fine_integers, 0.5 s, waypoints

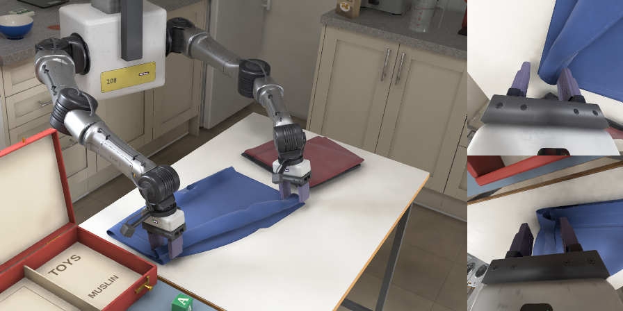R 740 -306 37, 15 5 -99, -96 -22 -16, 48. L 754 127 39, 26 7 -96, -94 -20 -27, 50. Base. Camera 1677 -999 969, -63 60 -50, 65 76 8
73991,-30572,3743,-23561,18704,-1360,4832,75389,12687,3879,-22623,18324,-2287,4966,0,0,0

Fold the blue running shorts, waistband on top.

76555,-29645,4965,-22855,18138,-2196,4832,78004,13550,5147,-21824,17681,-3071,4966,-9,14,1
